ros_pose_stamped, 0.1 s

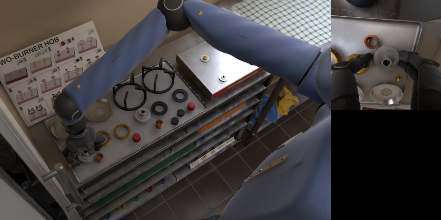R 704 254 27, 0 0 -100, 20 98 0, 69, tips 0 -46 177, 15 45 178, -15 45 178. Base. Camera 143 457 1229, 34 -40 -85, -71 -70 4
pose: {position: {x: 0.7038, y: 0.2538, z: 0.0274}, orientation: {x: 0.099, y: 0.995, z: 0.002, w: 0.001}}
gripper: {position: 0.0688}
thumb: {thumb_x: 0.0000, thumb_y: -0.0463, thumb_z: 0.1766}
index: {index_x: 0.0152, index_y: 0.0451, index_z: 0.1780}
middle: {middle_x: -0.0152, middle_y: 0.0449, middle_z: 0.1781}
base: {forward: 0.0000, left: 0.0000, turn_left: 0.000}

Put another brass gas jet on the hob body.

pose: {position: {x: 0.7036, y: 0.2538, z: 0.0328}, orientation: {x: 0.099, y: 0.995, z: 0.002, w: 0.001}}
gripper: {position: 0.0699}
thumb: {thumb_x: 0.0000, thumb_y: -0.0470, thumb_z: 0.1766}
index: {index_x: 0.0152, index_y: 0.0452, index_z: 0.1781}
base: {forward: 0.0000, left: 0.0001, turn_left: 0.000}
